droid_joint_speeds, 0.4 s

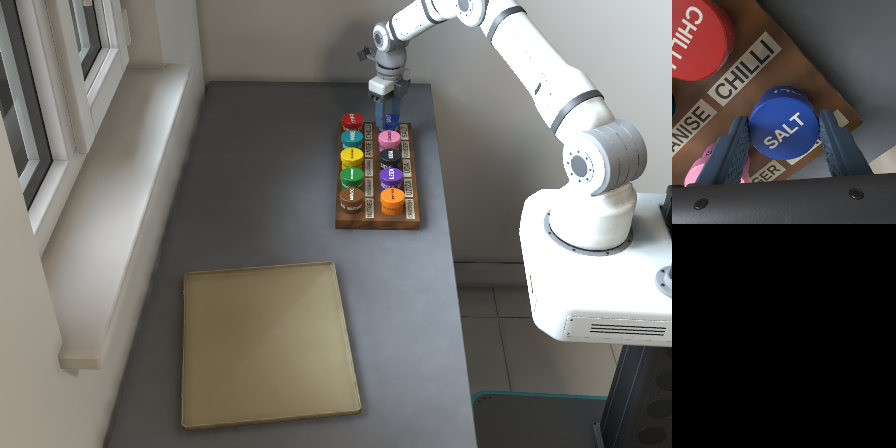R joints 56 62 68 0 50 -20, 441 -560 66, 0 0 -100, -59 -81 0, 52. Torso joints 530. Base. Camera 449 1318 1196, 5 -79 -62, -100 -7 0

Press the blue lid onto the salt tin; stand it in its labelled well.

[0.00, 0.00, 0.00, 0.00, 0.00, 0.00, 0.42, 0.000, 0.000, 0.000, 0.000]
